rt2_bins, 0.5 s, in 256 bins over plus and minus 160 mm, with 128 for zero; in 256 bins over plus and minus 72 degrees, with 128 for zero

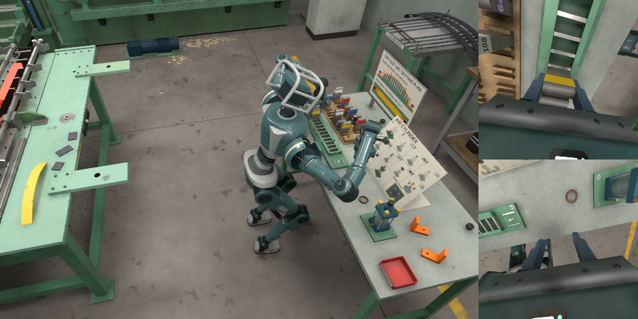R 291 -321 1091, -1 0 -100, 0 -100 0, 54. L 324 246 939, 0 1 -100, -100 1 0, 50. Base. Camera -487 -1217 2229, 14 67 -73, 98 -22 -1

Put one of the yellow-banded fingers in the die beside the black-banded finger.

0 128 128 128 128 128 128 129 129 128 127 128 128 128 114 128 128 128
